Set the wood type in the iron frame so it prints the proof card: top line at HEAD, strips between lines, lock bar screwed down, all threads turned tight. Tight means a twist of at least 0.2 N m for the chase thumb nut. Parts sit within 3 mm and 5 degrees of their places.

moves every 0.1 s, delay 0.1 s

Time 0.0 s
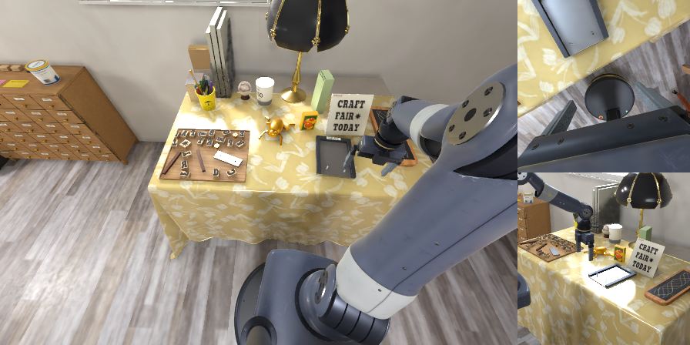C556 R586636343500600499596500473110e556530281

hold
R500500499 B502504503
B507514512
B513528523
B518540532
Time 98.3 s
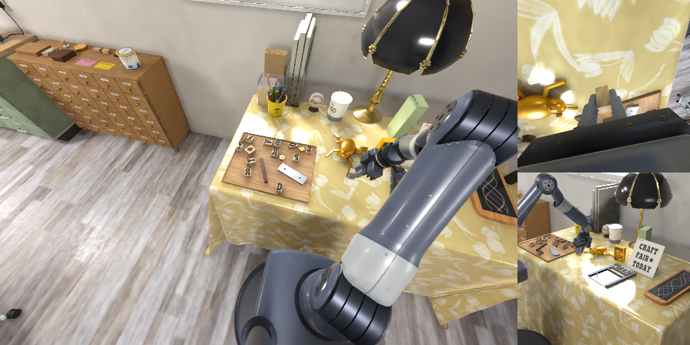C556 R595672361462591517459500409023e582554307

R514520492501506502500
R507520496501503501500
R504517498
R501511499500500500500
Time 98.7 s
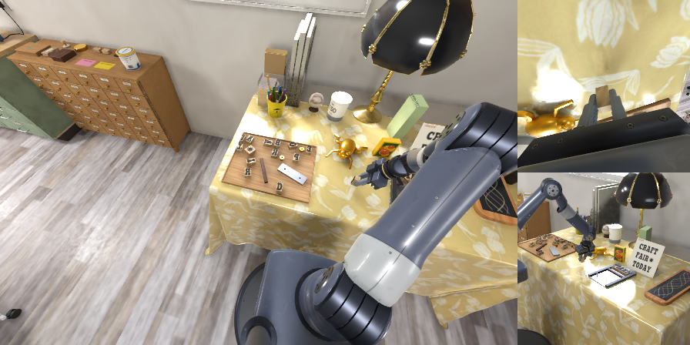C556 R601681358461590521452500412023e591561307

R500505499
hold
R499500499
hold
hold
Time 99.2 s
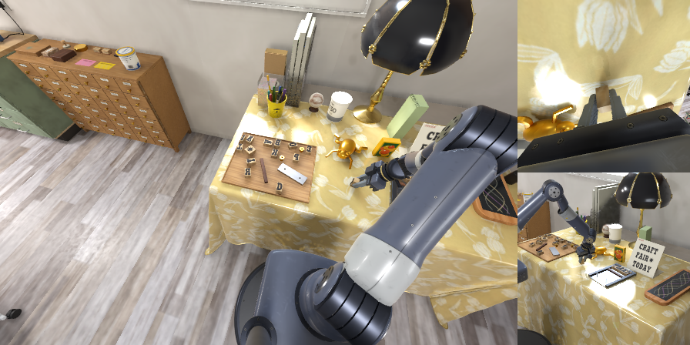C556 R601683358461590521452500412023e591562308

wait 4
R499499500
hold
hold
hold
R500501499
R500503499
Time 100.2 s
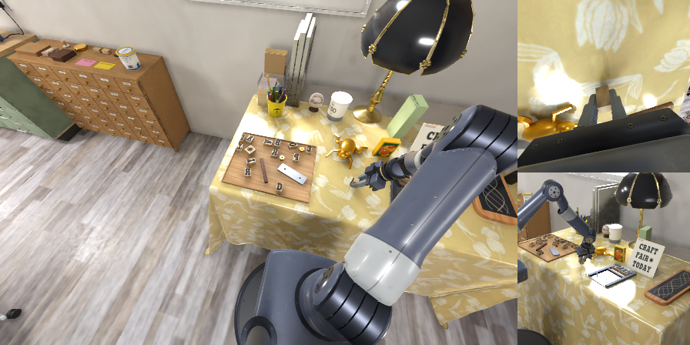C556 R601683358461590521452500412023e591562308

R500504499
R500503500
R500503500
R500503499
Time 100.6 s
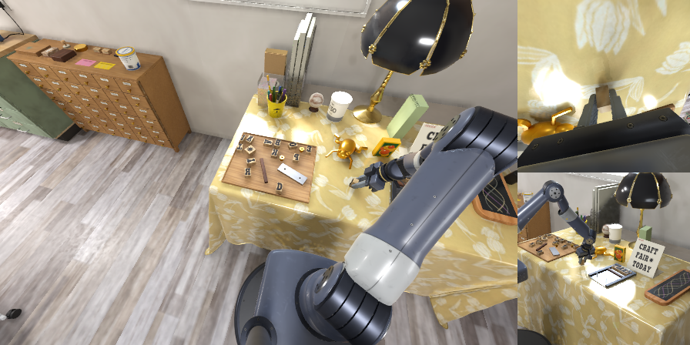C556 R601684358461590521452500412023e592563309

R500499499
hold
hold
hold
hold
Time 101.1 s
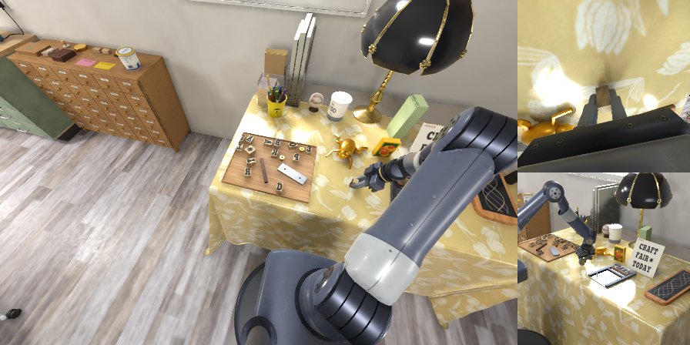C556 R601684358461590521452500412023e592563309

hold
R499499499500500500515
hold
hold
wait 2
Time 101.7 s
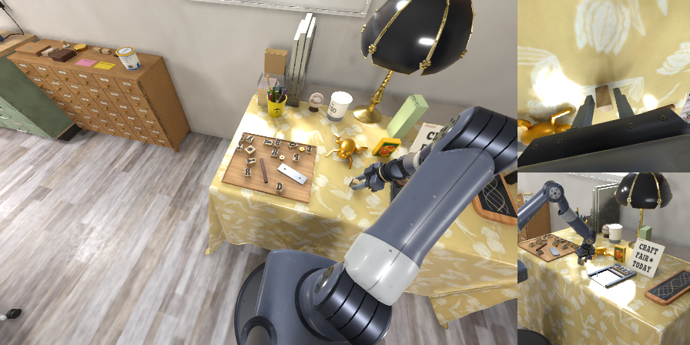C556 R601684358461590521452500412038e592563309

hold
R500500500500501499500
R500499500498501496500
R499498500495500492500
R499498499492500486500
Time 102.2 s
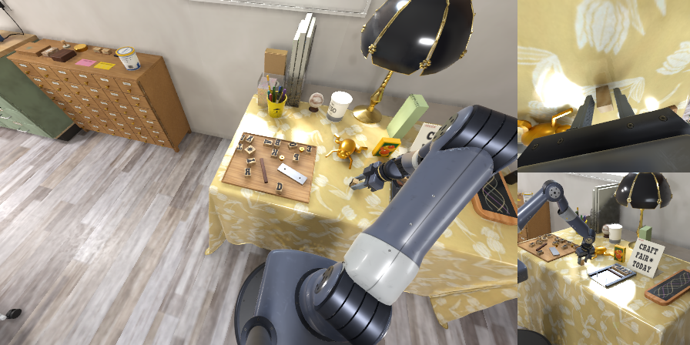C556 R601684359465592519452500412038e591563309

R499498499489500481500
R499498500488500478500
R499498500487500476500
R500498499487500476500
